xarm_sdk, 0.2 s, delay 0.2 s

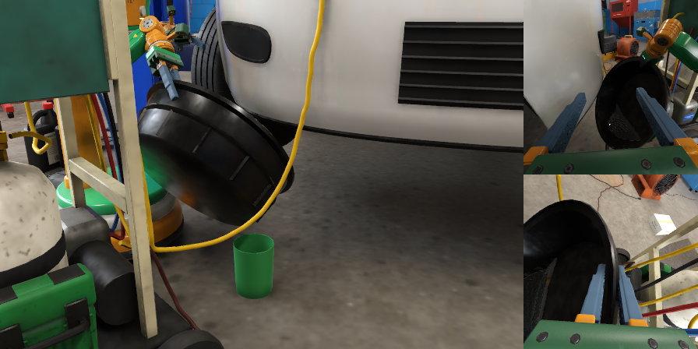R 329 -248 531, 48 -61 -63, -51 -78 37, 16. L 231 137 616, 61 -77 -18, -79 -62 1, 80. Camera 704 -1255 720, -16 93 -34, 99 17 0
right.set_servo_cartesian([328.7, -247.7, 530.6, 149.6, -43.0, -11.5])
right.set_gripper_position(171)
left.set_servo_cartesian([230.9, 136.9, 615.9, 176.7, -79.6, -48.5])
left.set_gripper_position(850)

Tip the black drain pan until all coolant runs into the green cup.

right.set_servo_cartesian([323.2, -267.7, 541.5, 149.5, -43.1, -11.9])
right.set_gripper_position(0)
left.set_servo_cartesian([230.4, 137.1, 616.1, 177.3, -79.7, -49.1])
